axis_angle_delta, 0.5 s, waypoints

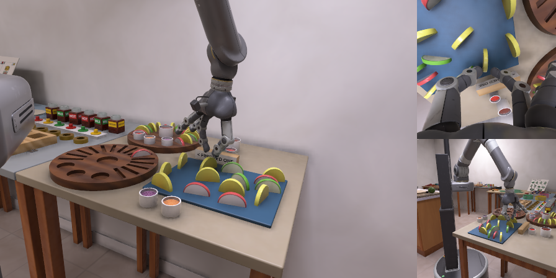R 348 -502 80, 9 4 -99, 93 36 10, 16, tips 0 -21 176, 30 125 157, 0 19 178, -30 125 157. Base. Camera -326 -196 333, 88 -38 -29, -38 -92 7

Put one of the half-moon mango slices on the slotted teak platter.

position: 0.0 0.0 -1.9; rotation: -0.78 0.22 -0.59 0.1; gripper: 1.7; thumb: 0.0 0.0 0.0; index: 0.0 0.0 0.0; middle: 0.0 0.1 0.0; ring: 0.0 0.0 0.0
base: 0.0 0.0 0.0
